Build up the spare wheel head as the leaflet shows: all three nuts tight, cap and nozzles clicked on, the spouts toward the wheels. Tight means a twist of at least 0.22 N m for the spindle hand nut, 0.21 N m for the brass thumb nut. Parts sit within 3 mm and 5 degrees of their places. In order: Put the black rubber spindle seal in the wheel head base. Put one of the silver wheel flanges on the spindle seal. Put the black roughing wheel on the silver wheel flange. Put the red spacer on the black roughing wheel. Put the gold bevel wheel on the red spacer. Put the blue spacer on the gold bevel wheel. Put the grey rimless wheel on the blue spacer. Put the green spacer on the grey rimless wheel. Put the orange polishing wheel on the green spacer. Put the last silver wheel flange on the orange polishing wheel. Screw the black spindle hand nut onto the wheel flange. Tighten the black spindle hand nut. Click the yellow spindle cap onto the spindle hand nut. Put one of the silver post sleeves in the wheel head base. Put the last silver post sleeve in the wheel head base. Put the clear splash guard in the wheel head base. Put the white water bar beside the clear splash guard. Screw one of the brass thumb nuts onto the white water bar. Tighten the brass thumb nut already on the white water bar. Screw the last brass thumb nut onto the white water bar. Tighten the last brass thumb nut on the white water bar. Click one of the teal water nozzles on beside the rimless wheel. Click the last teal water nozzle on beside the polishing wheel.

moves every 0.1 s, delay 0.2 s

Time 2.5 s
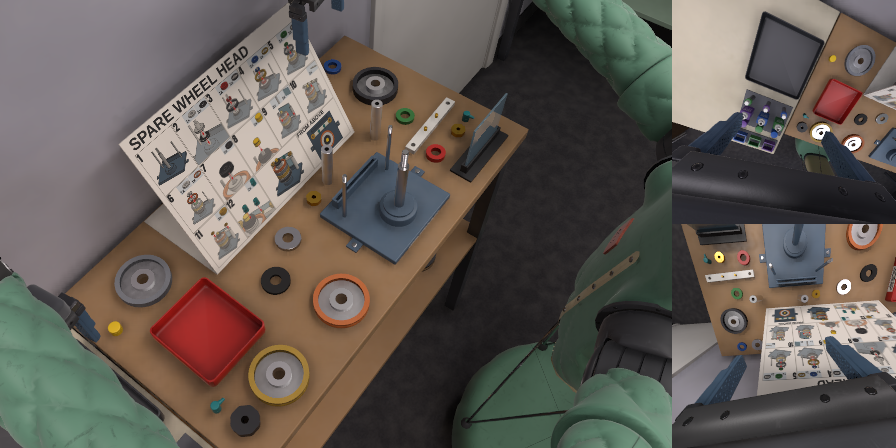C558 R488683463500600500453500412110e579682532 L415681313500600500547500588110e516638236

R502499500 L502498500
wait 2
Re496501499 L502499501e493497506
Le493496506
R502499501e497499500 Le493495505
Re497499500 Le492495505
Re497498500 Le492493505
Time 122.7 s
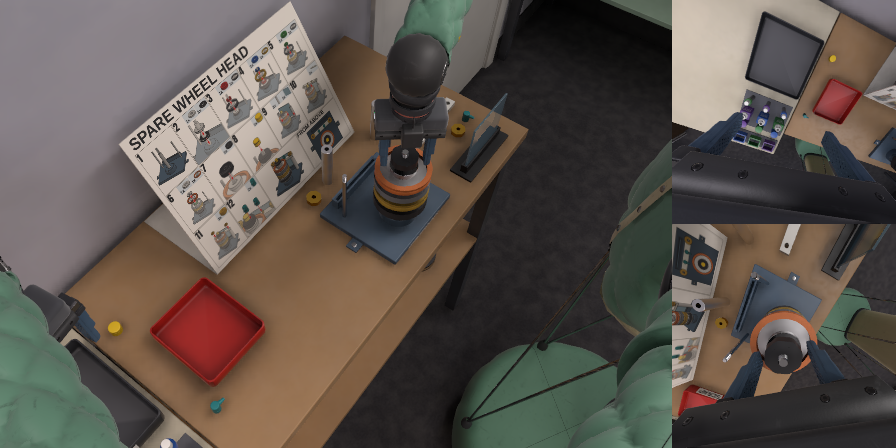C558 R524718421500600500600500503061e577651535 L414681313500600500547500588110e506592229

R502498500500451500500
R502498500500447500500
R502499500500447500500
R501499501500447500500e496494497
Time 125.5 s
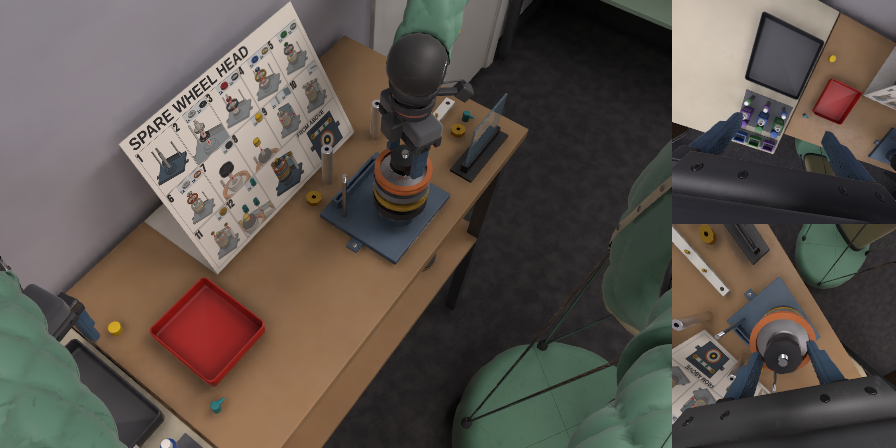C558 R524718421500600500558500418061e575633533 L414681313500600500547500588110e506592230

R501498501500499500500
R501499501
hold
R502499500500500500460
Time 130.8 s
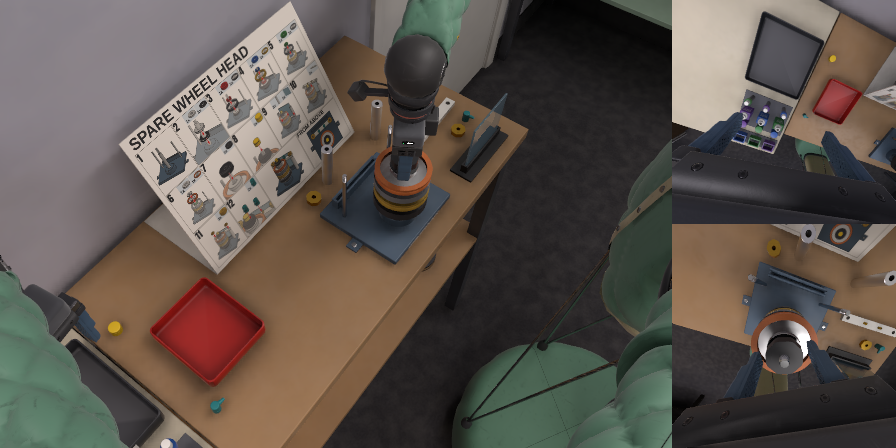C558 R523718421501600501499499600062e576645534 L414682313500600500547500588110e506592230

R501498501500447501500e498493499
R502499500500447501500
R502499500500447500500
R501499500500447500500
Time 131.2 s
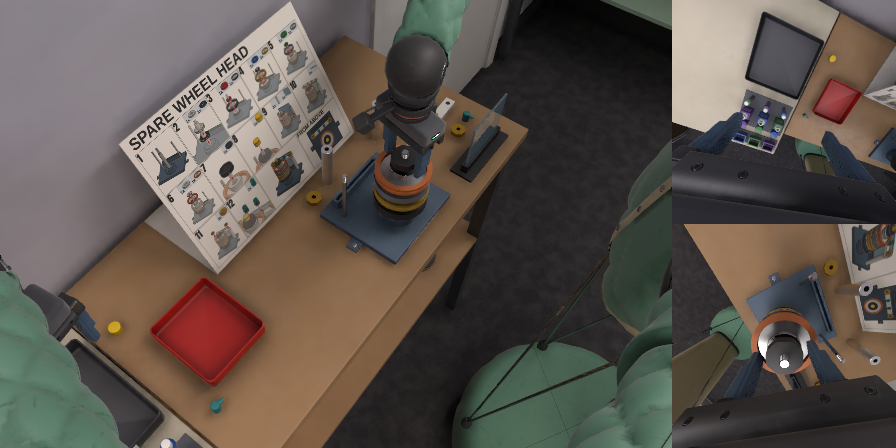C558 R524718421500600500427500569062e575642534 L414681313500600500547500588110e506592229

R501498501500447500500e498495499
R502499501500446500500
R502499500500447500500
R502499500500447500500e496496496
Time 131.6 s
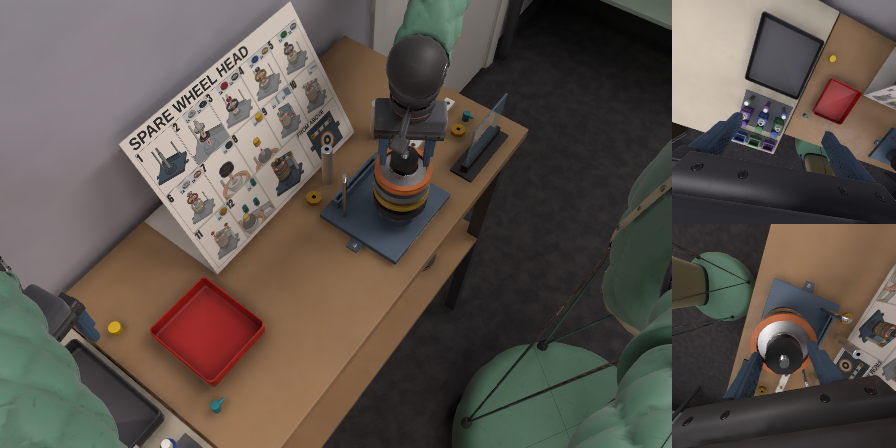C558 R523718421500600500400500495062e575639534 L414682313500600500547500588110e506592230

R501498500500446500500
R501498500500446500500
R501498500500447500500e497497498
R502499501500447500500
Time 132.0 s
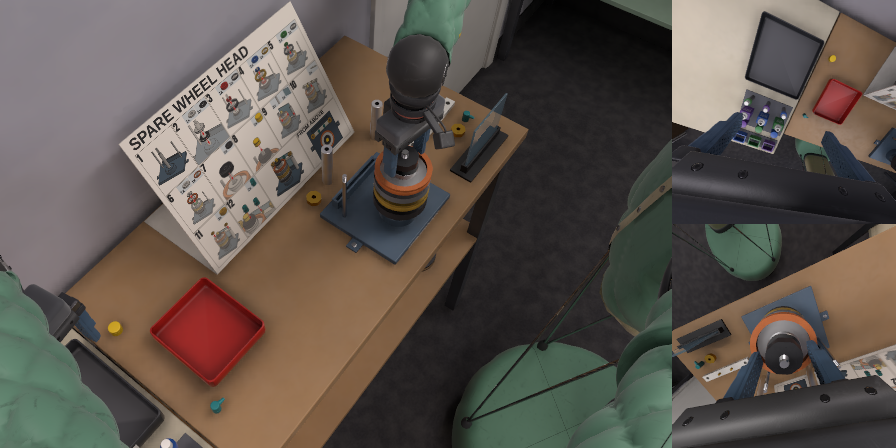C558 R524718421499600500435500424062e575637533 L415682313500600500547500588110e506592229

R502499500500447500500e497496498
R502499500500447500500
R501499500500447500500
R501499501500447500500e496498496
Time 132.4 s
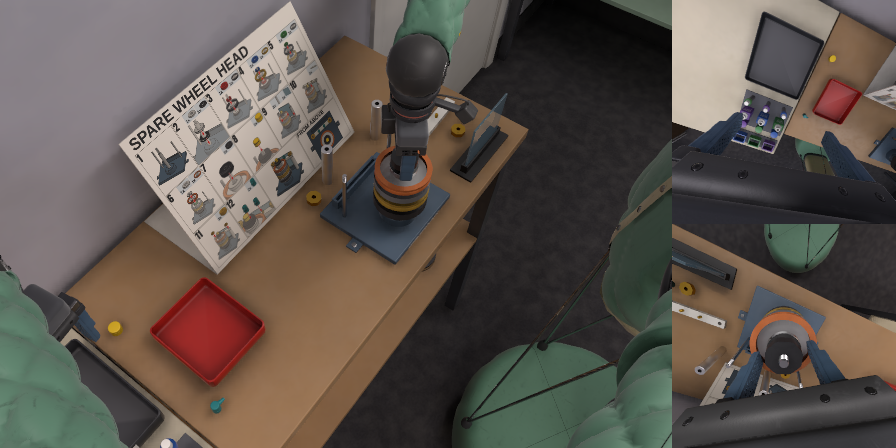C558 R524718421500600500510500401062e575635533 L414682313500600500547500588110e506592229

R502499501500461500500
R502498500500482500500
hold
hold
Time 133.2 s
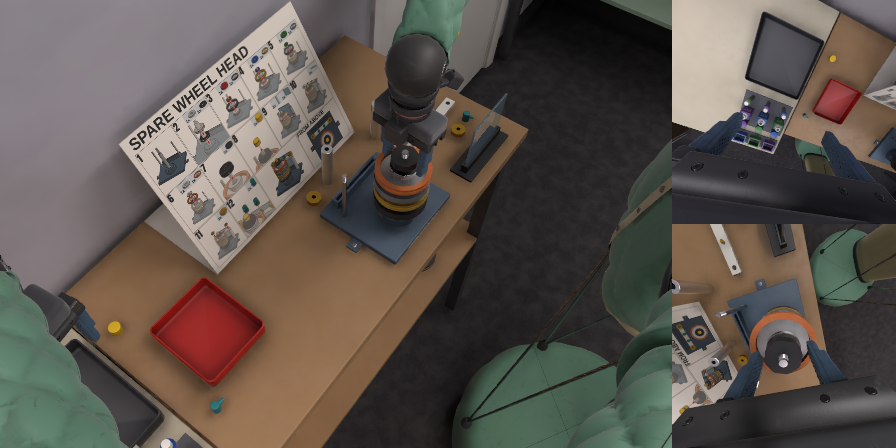C558 R524718421500600500576499435062e574633533 L414681313500600500547500588110e506592229

R502499500500501500490
R502499500500514500490
R502499500500536500490
R502499500500550500500e498505499
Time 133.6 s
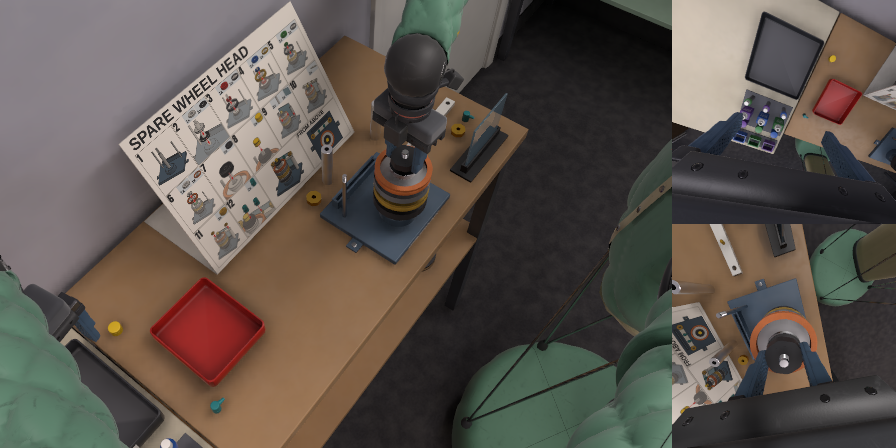C558 R523718421500600500574499433043e574633533 L414681313500600500547500588110e506592229

R502499500500554500500
R502499500500553500500
R502499500500554500500e498507499
R502499500500553500500
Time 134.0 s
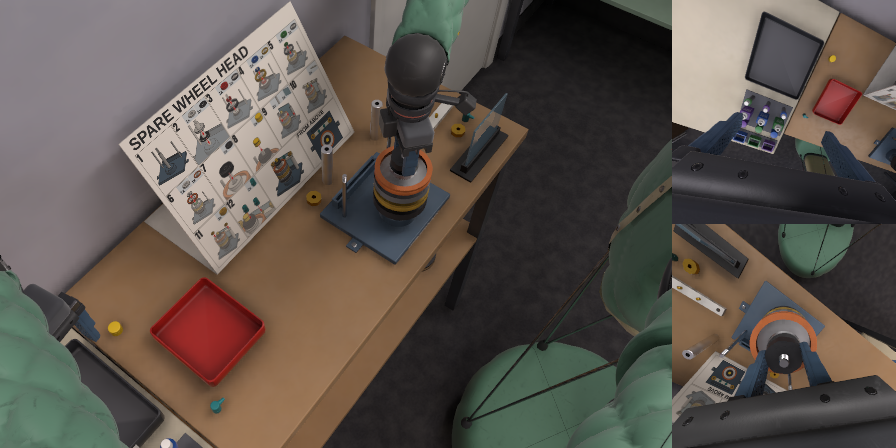C558 R523718421500600499509499400043e575634533 L414681313500600500547500588110e506592229

R502499500500553500500
R502499500500554500500e498507499
R502499500500554500500
R502499500500553500500
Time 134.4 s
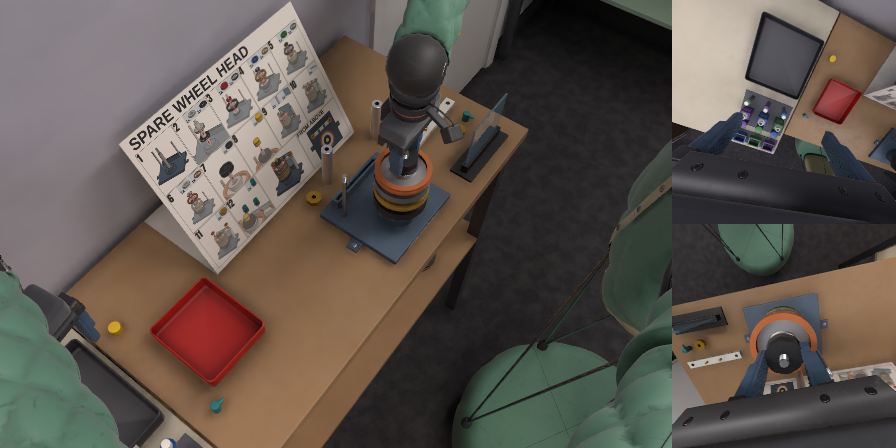C558 R523718421500600500434499425043e575637534 L414682313500600500547500588110e506592229

R502499500500553500500e498507499
R502499499500554500500
R502499499500554500500
R502499499500554500500e496508497
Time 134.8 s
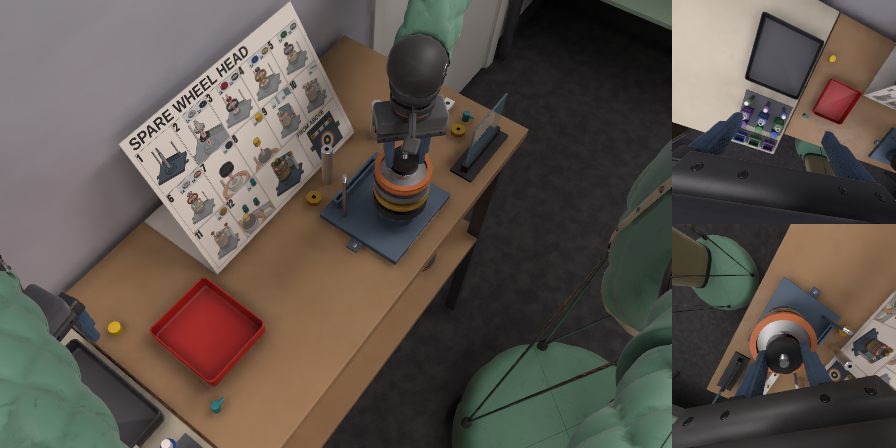C558 R523718421499600500400499495043e575639534 L415682313500600500547500588110e506593229

R502499500500554500500
R502499500500555500500e499508500
R502499500500553500500
R502499500500553500500e499508500
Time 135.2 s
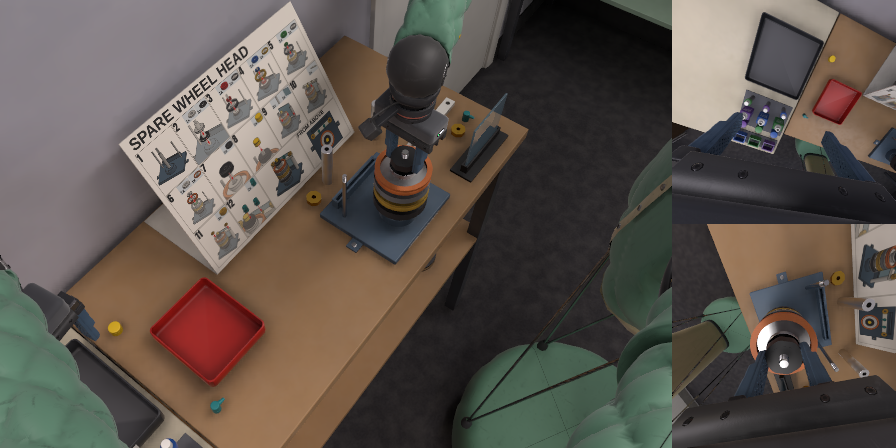C558 R524718421499600500429499570043e575642534 L414681313500600500547500588110e506592229

R501499500500555500500
R501499500500555500500
R501499500499554500500e500509500
R502499500499553500500
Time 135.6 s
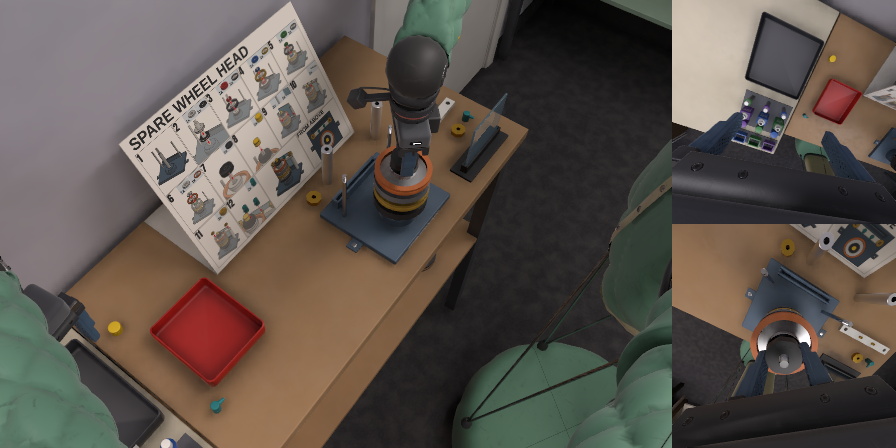C558 R524718421500600501502499600043e576644534 L414681313500600500547500588110e506592229

R502499500500554500500
R502499500500553500500e499510499
R502499500499555500500
R502499500500550500500e499509499
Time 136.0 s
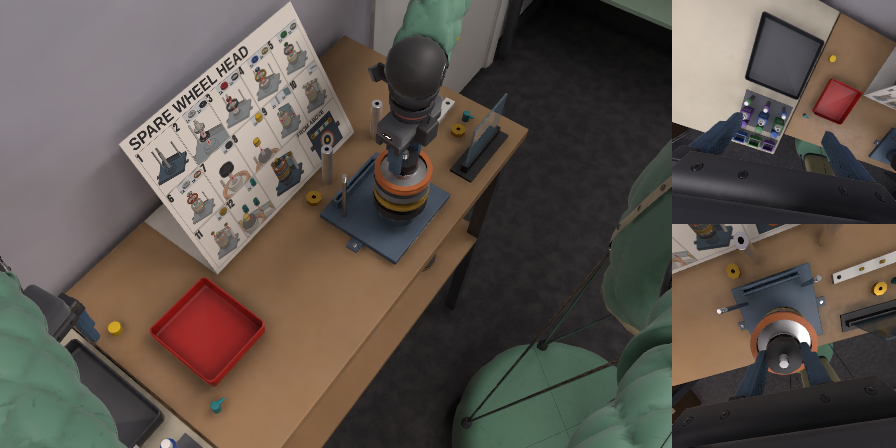C558 R524718421500600501573499568043e576648534 L414682313500600500547500588110e506592229

R502499500500536500500
R502499500500521500518
R502499500500509500500
hold
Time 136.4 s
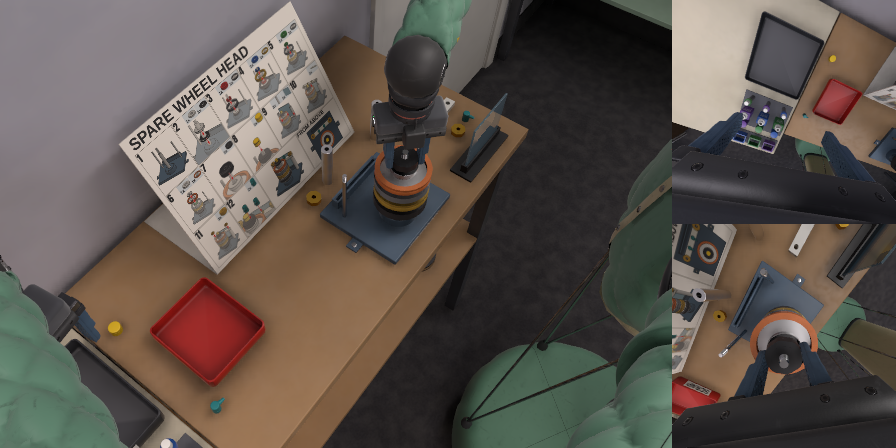C558 R524718421501600500599499512043e577651534 L414681313500600500547500588110e506592229

hold
R501498500500494500500
R501499500500474500500e497496499
R501499501500455500500
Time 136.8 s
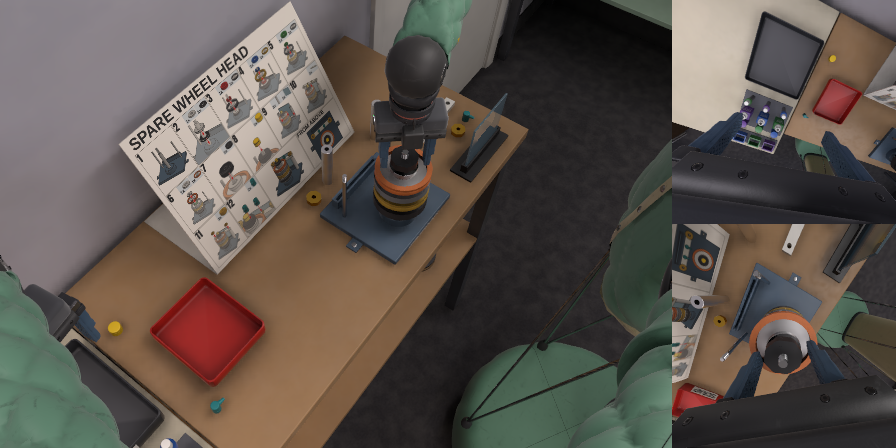C558 R524718421501600500600499509061e577651534 L415681313500600500547500588110e506592229

R501498501500448500500
R502498500499446500500e497493498
R502499500499446500500
R501499501500446501500
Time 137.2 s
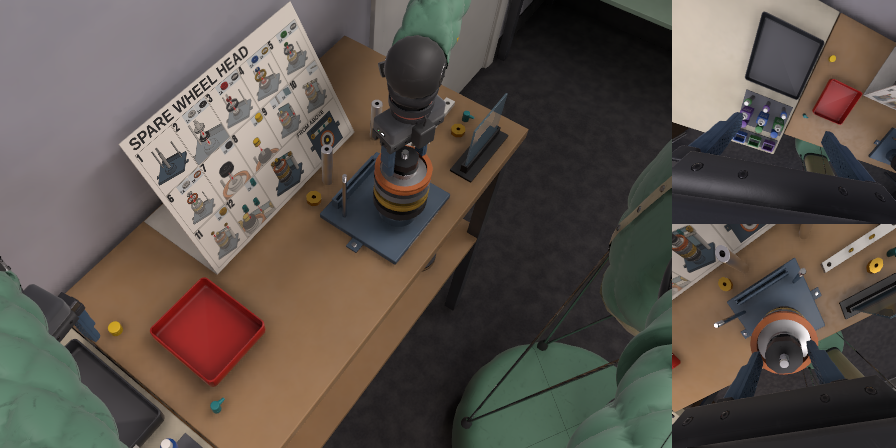C558 R524718421501600500574499567061e576649534 L414681313500600500547500588110e506592230

R501498501500446501500e497493498
R501498500500446500500
R502499500500448500500
R502500500500446500500e497497499
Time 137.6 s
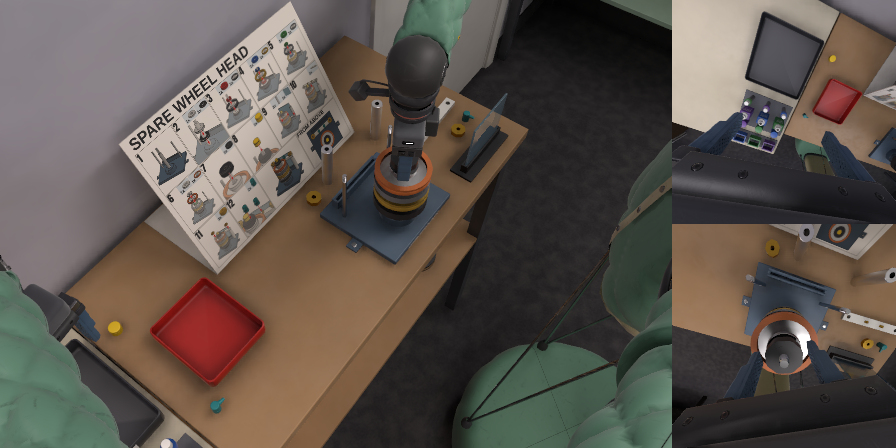C558 R524718421500600500502500600061e576645534 L414681313500600500547500588110e506592229

R501499501500446500500
R501498500500448500500e496494497
R502498500499448500500
R502498500499446500500
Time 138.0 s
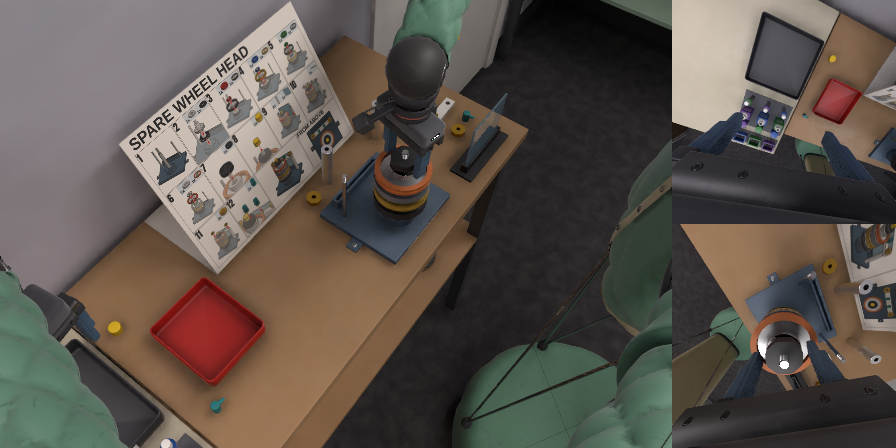C558 R524718421500600501429500571061e575643534 L414681313500600500547500588110e506592230

R502499501500446500500e498495499
R501499500500446500500
R501499500500447500500
R501499500500447500500e496496497
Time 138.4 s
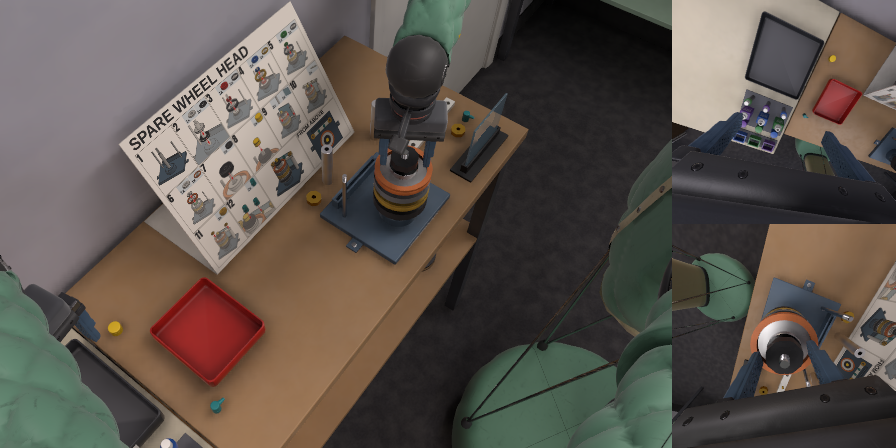C558 R524718421500600500400500497061e575640534 L415682313500600500547500588110e506592229

R502499500500447500500
R502498500500446500500
R502499501499447500500e499497499
R501498501499448500500
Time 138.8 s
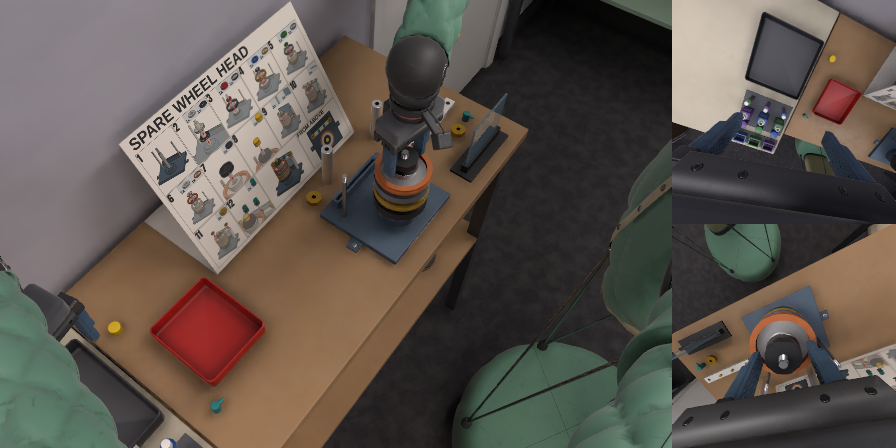C558 R524718421500600500434500425061e575637533 L414681313500600500547500588110e506592230

R501499500500446500500
R502499500500447500500e495497495
R501499500500446500500
R501498501500447501500
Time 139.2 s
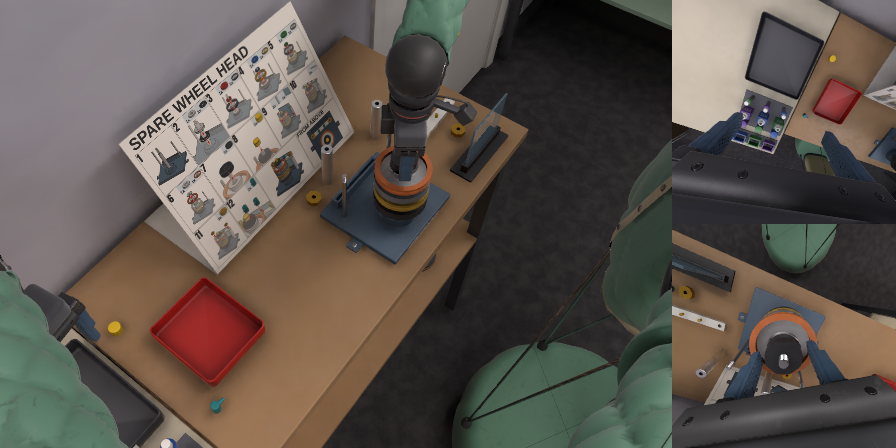C558 R524718421500600500508500400061e575635533 L415681313500600500547500588110e506592230

R502498501500448501500e497498497
R502499501500466500500
R501499500500488500500
hold
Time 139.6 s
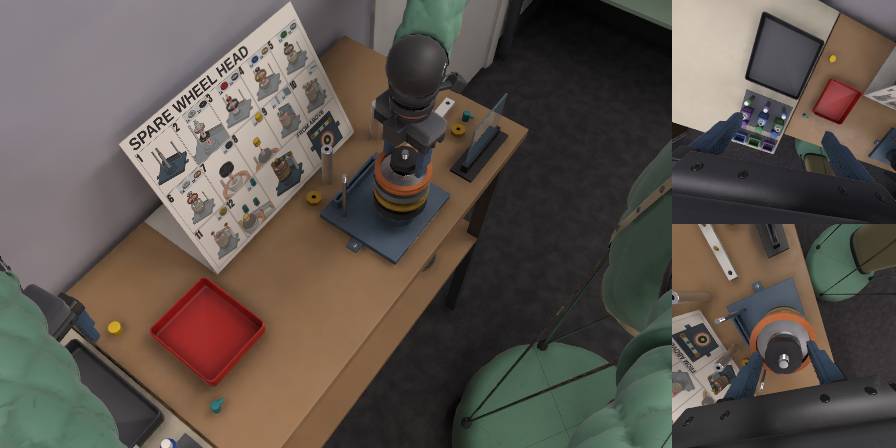C558 R524718421500600500574500433061e575633533 L414681313500600500547500588110e506592229

hold
R502499500500500500460
R502499500500500500460
R502498500500500500460
R501498501500500500460
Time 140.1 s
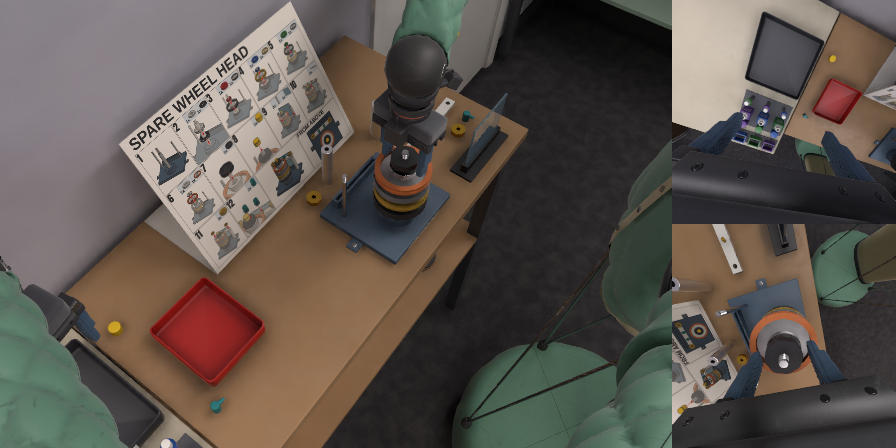C558 R524718421500600500577500436061e574633532 L414682313500600500547500588110e506592229

R502498500500503500490
R502498500500521500490
R502498500500541500490e498504499
R502498500500552500500
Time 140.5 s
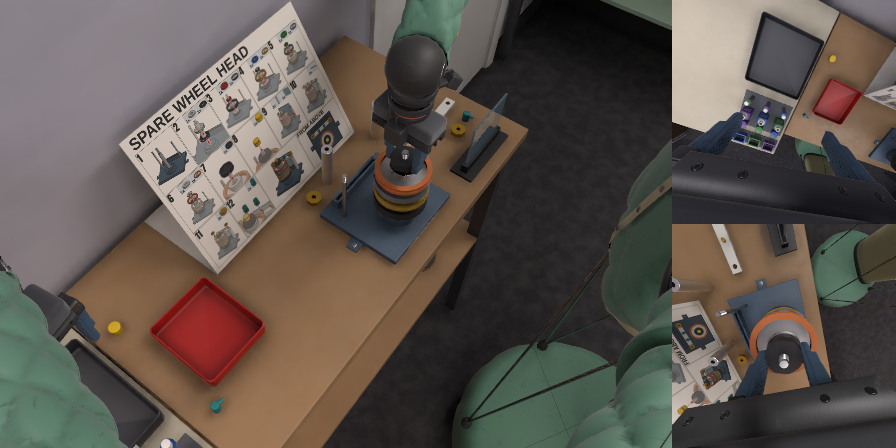C558 R523718421500600500576500435043e574633532 L414681313500600500547500588110e506592229

R502498500500555500500
R502498500500554500500e498506499
R502498500500553500500
R502498500500554500500
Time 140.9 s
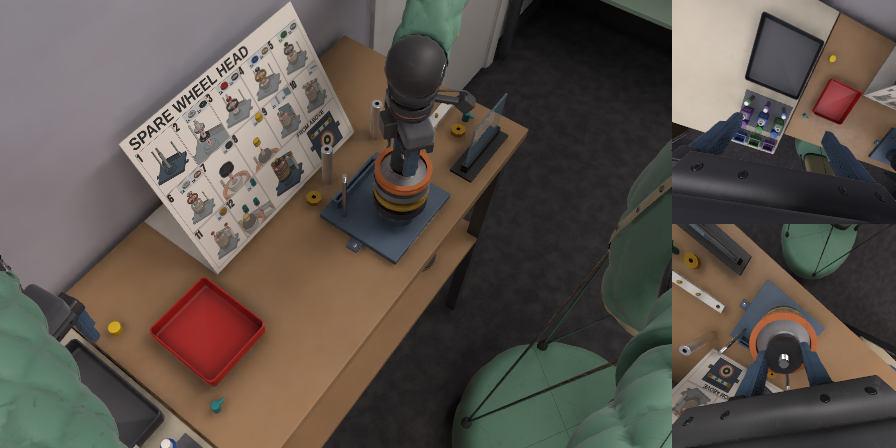C558 R523719421500600500515500401043e575635533 L414681313500600500547500588110e506592229

R502498500500554500500e499507500
R502498499500554500500
R502498499500554500500
R502498499500554500500e497508498
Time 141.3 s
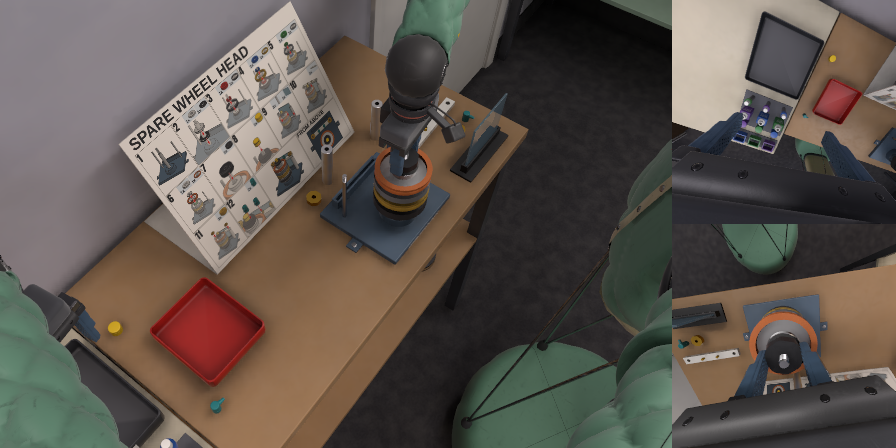C558 R523719421500600500439499421043e575637533 L414682313500600500547500588110e506592229

R502498499500553500500
R502498499500554500500e497505498
R502498499500555500500
R502498499500553500500
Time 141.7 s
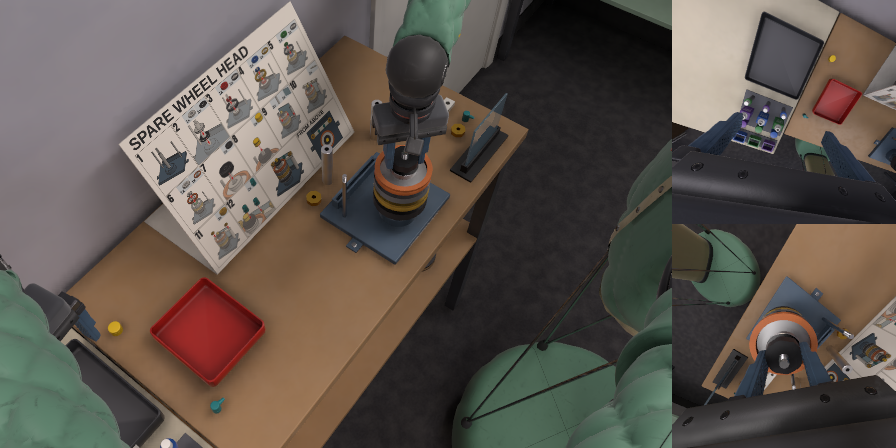C558 R523719421499600500401499489043e575640534 L414681313500600500547500588110e506593229

R502498499500553500500e498509499
R501498499500553500500
R501498499500554500500e498509499
R501498499500554500500
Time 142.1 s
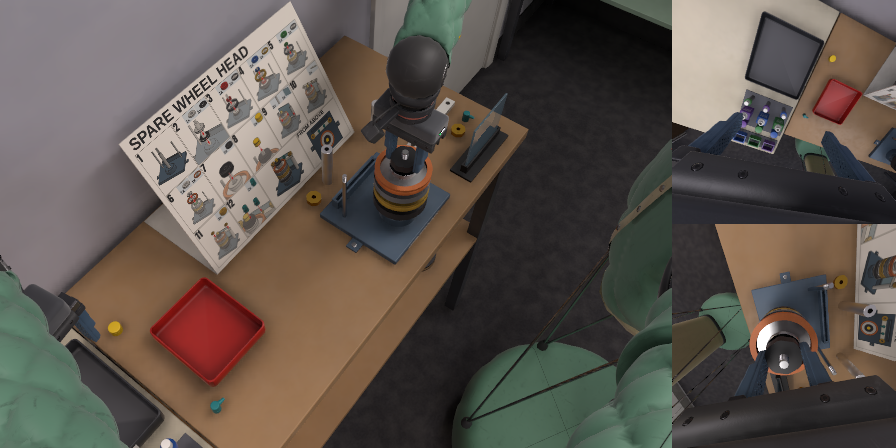C558 R524719421500600500424499565043e575642534 L414682313500600500547500588110e506592229

R501498499500553500500e498507499
R501498500500554500500
R501498500500554500500
R501498500500554500500e499510499
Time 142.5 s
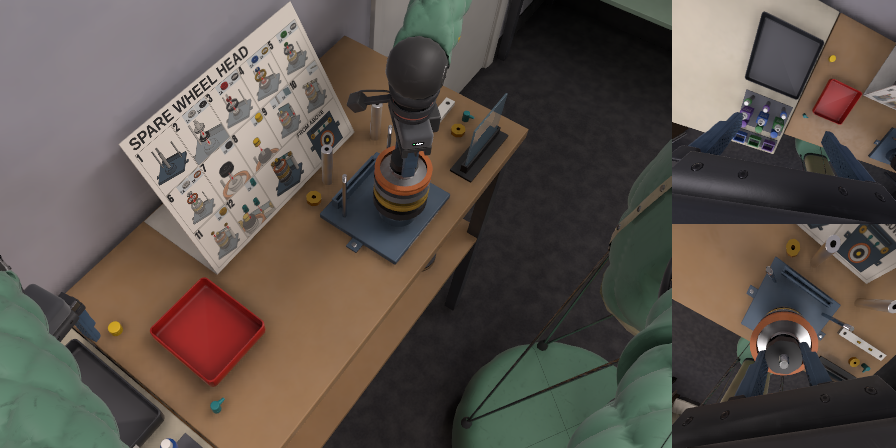C558 R524719421500600501495499600043e576645534 L415681313500600500547500588110e506592229

R501498500500554500500
R501498500500555500500e499509499
R501498500500555500500
R501498500500545500500e499508499
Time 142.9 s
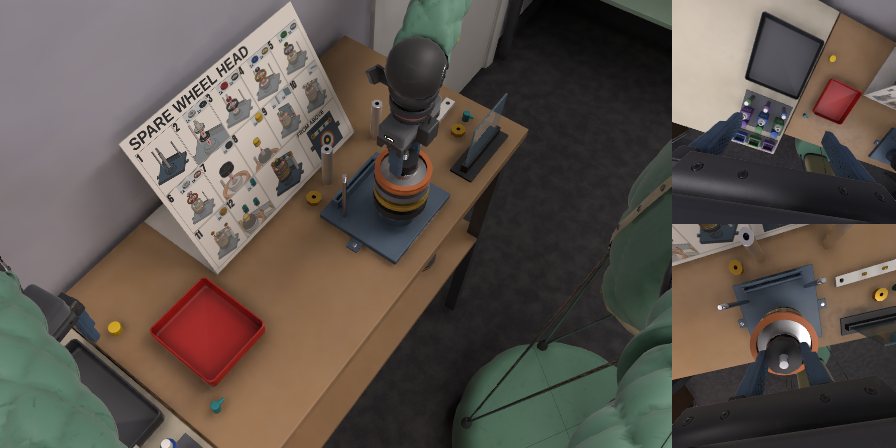C558 R524719421500600501569499572043e576648534 L414681313500600500547500588110e506592229

R502498500500530500500
R502498500500516500518
hold
hold
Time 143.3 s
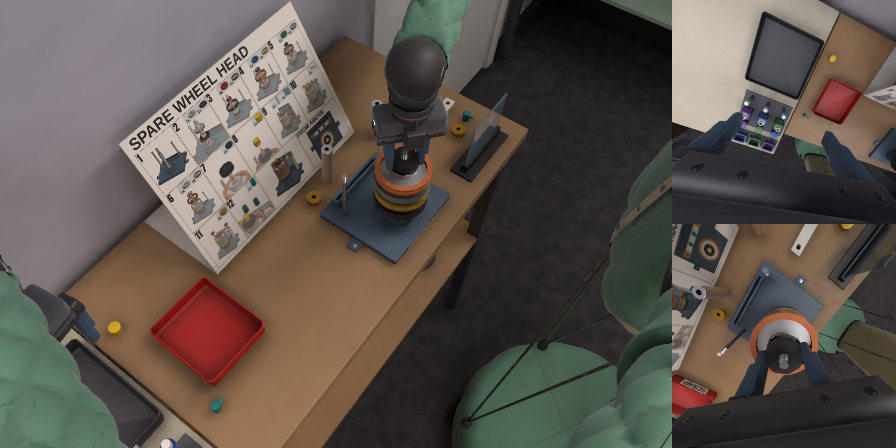C558 R524719421501600500599499515043e577651534 L414682313500600500547500588110e506592229

R502498500500500500500
hold
hold
R501499501500488500500
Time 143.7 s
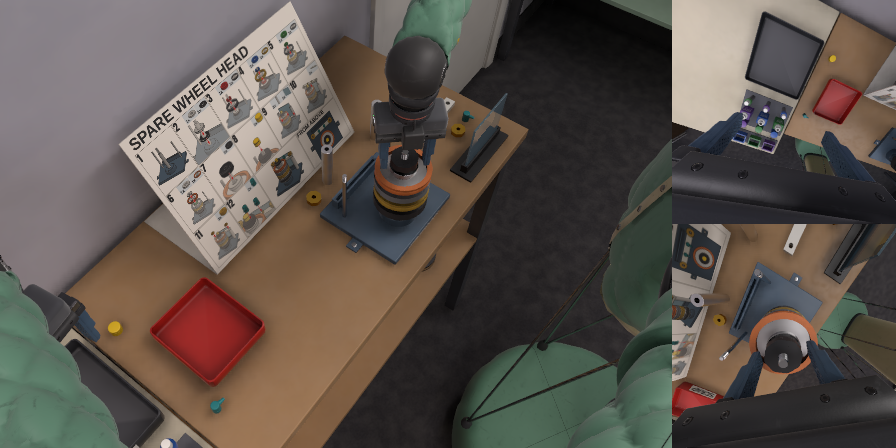C558 R524719421501600500600499509061e577651534 L415681313500600500547500588110e506592229

R501499501500466500500e497494499
R501499500499450500500
R502499500499445500500
R502499501500446501500e497492498
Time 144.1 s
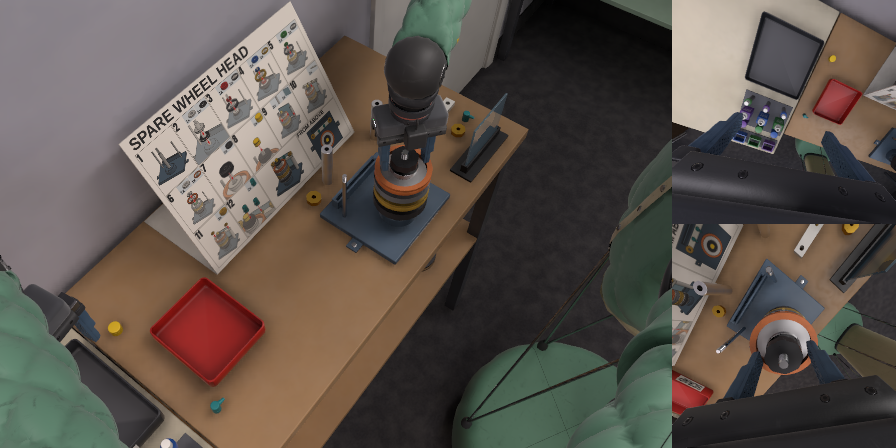C558 R524719421501600500595499532061e576650534 L414682313500600500547500588110e506592230

R502499501500444501500
R501498500500444500500
R501498500500445500500e496495497
R501499500500444500500
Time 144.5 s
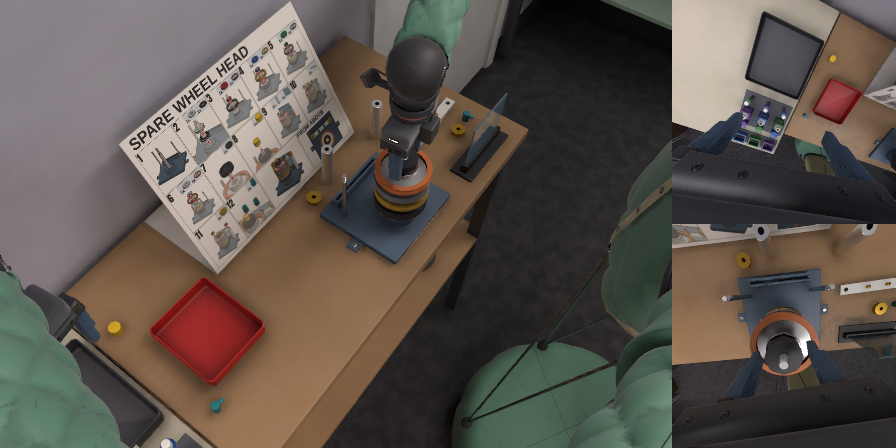C558 R524719421500600500540500592061e576647534 L415682313500600500547500588110e506593229

R502499501500446500500e496494498
R502499501500446500500
R501498500499444500500e498493499
R501498500499444500500
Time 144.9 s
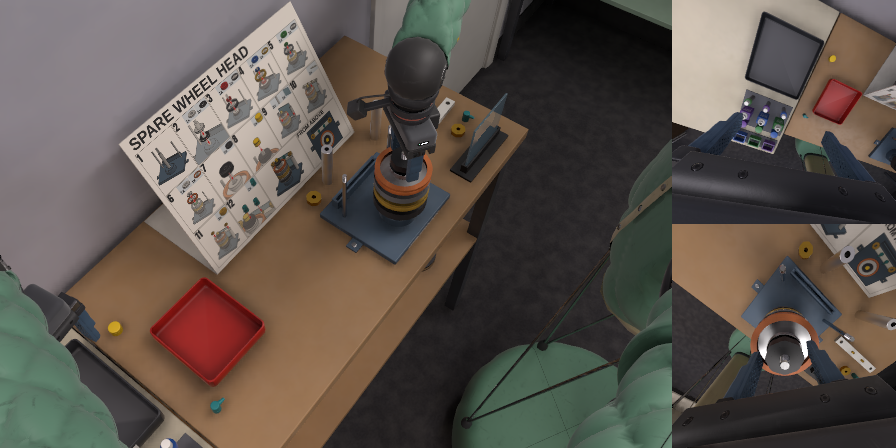C558 R524719421500600501460499592061e575644534 L414682313500600500547500588110e506592230

R502499500500445501500
R502499500500445501500
R501498500500445500500e496494497
R501498500500445500500
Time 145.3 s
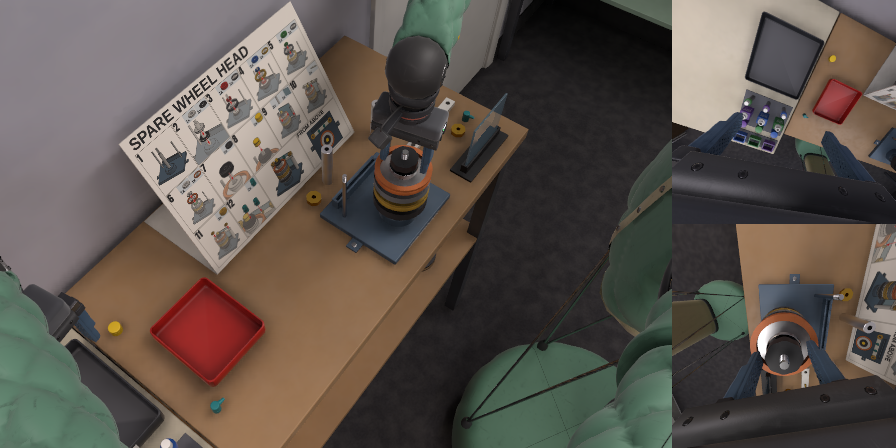C558 R524719421500600500405500531061e575641534 L414681313500600500547500588110e506592229

R501499500500445500500
R502500501500446500500e497496497
R502498501500459500500
R502498500500481500500
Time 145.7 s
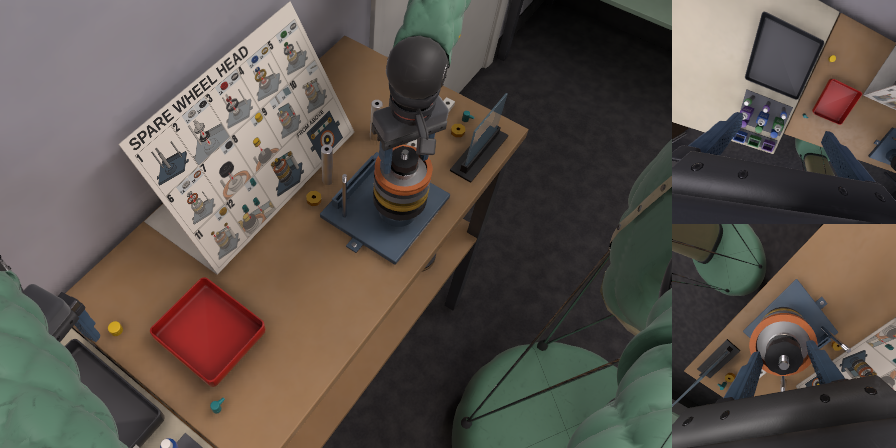C558 R524719421500600500413500450061e575638533 L414682313500600500547500588110e506592230

hold
hold
R501499501500500500460
R501499501500500500460
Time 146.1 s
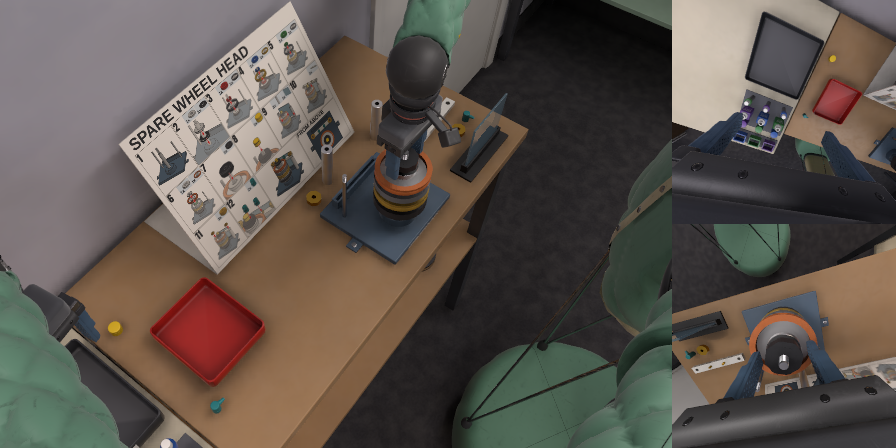C558 R524719421500600500437500422061e575636533 L414681313500600500547500588110e506592229

R502499500500500500460
R502498500500500500460
R502498500500501500490
R502498500500515500490
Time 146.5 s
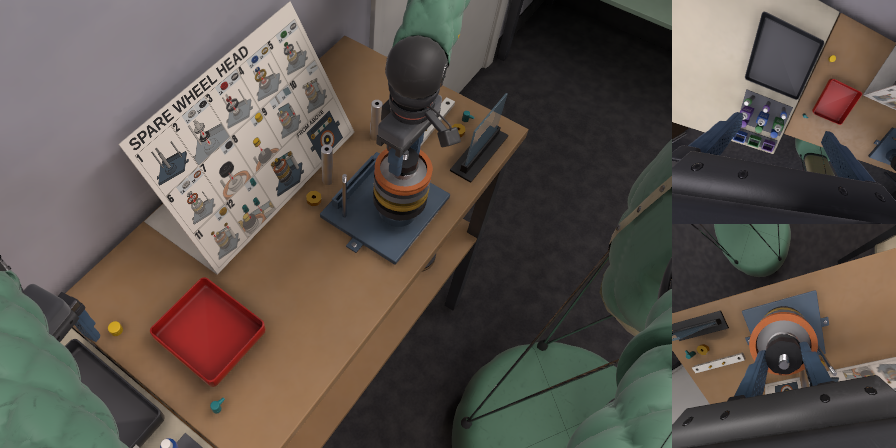C558 R524719421500600500438500422044e575636533 L414681313500600500547500588110e506592229

R502498500500536500490
R502499500500550500500e498507499
R502499500500554500500
R502499500500555500500
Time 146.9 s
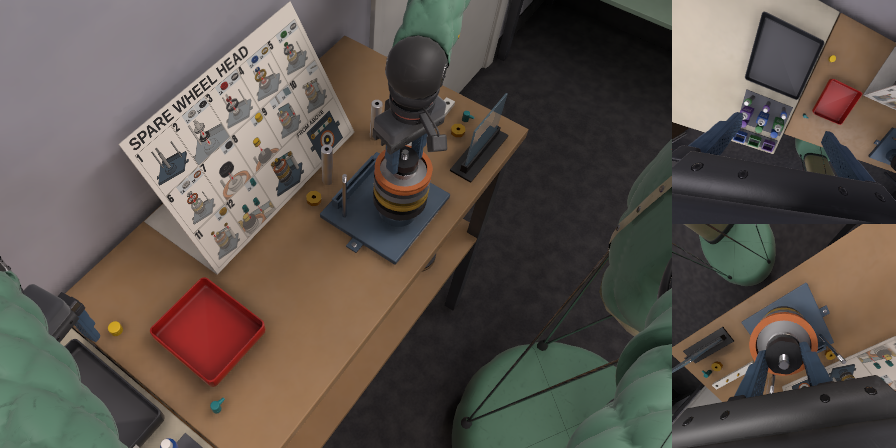C558 R524719421500600500414500449043e575638533 L414681313500600500547500588110e506592229

R502499500500555500500e498508499
R502499500500555500500
R502499500500555500500
R502499500500555500500e499509500
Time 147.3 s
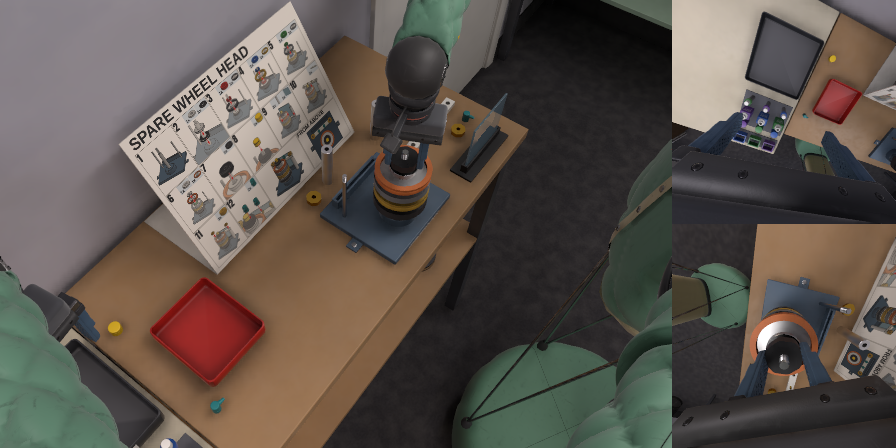C558 R524719421500600500404500529043e575640534 L414681313500600500547500588110e506592229

R502499500500556500500
R502499500500553500500
R502499500500549500500e497507497
R502499500500542500500
